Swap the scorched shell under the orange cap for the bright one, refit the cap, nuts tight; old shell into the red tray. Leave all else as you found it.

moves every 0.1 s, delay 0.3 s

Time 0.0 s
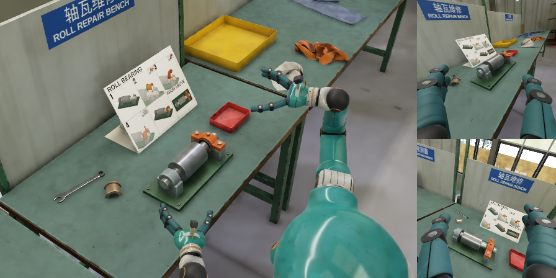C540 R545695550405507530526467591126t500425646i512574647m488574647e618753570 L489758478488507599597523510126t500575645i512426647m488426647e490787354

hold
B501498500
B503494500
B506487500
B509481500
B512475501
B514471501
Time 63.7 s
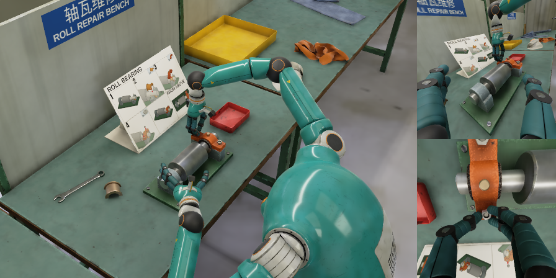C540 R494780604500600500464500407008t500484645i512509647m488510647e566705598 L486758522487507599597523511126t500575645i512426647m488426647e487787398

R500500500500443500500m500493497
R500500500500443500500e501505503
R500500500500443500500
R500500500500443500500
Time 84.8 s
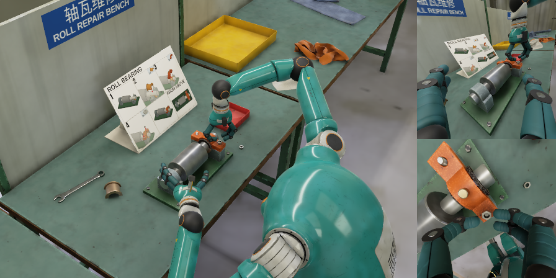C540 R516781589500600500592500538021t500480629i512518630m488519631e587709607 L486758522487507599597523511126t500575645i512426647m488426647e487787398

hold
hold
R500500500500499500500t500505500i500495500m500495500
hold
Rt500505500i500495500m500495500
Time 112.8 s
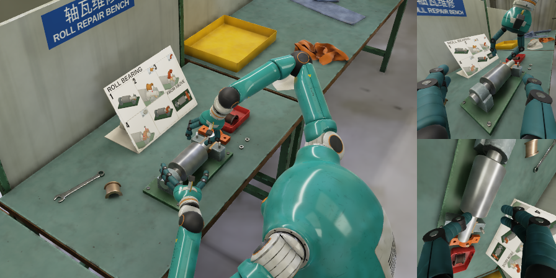C540 R495763570456589515410456497051t500465645i512534646m488533646e583700602 L486758522487507599597523511126t500575645i512426647m488426647e487787398

R500500500500500500500
B501500501
B508504511
B520512528
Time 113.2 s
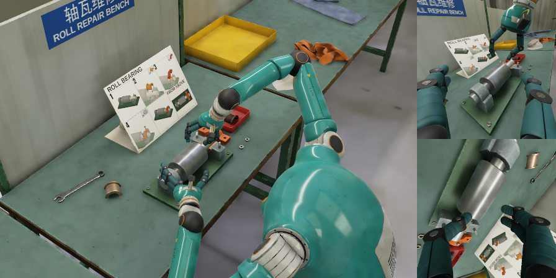C540 R495763569456589514410457491051t500465645i512534646m488533646e582700602 L486758522487507599597523511126t500575645i512426647m488426647e487787398

B533521545
B541527555
B541528556
B535523548
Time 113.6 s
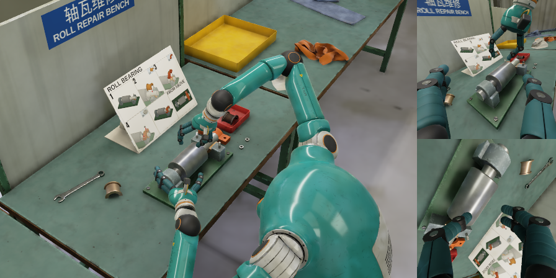C540 R480763561454588511412456484051t500465645i512534646m488533646e564700599 L475758513480507598595524518126t500575645i512426647m488426647e485787389

B524516534
B510507515
hold
hold
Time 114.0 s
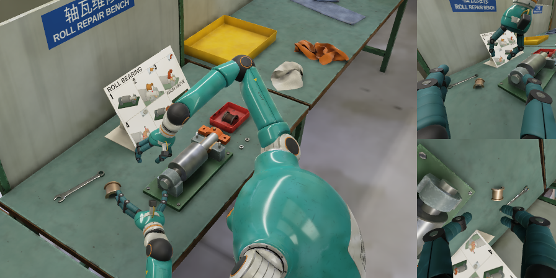C540 R449763539454589505414457471051t500465645i512534646m488533646e528700590 L451758492466507594592523531126t500575645i512426647m488426647e480787370

hold
hold
hold
hold
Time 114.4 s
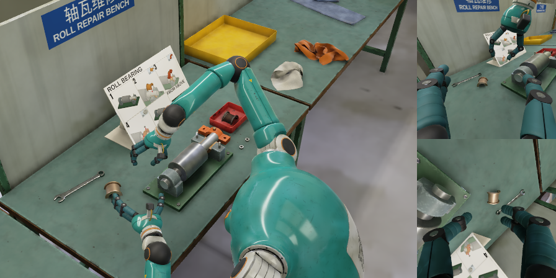C540 R450763539454589504415457471051t500465645i512534646m488533646e528700590 L452758492466507594592523532126t500575645i512426647m488426647e480787370

hold
B500500504
B500500516
B500500532
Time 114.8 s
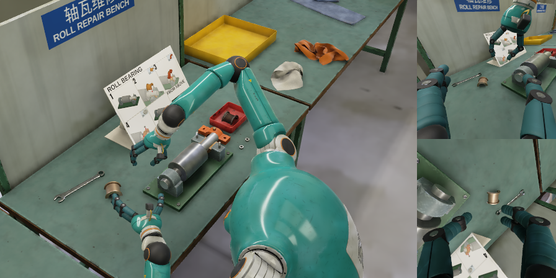C540 R450763539454589504415457471051t500465645i512534646m488533646e528700590 L451758491466507594592523532126t500575645i512426647m488426647e480787370

B500500548
B500500560
B500500567
B500500568
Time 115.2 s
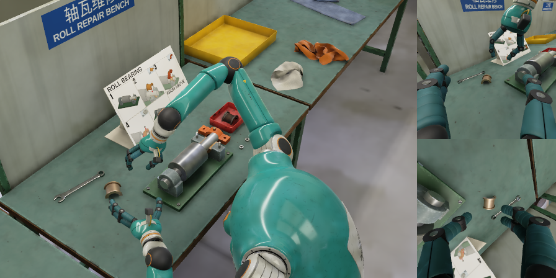C540 R444763529454589500417457464051t500465645i512534646m488533646e517700586 L450758482458507590589523540126t500575645i512426647m488426647e489787363

B500500564
B500500556
B500500544
B500500528
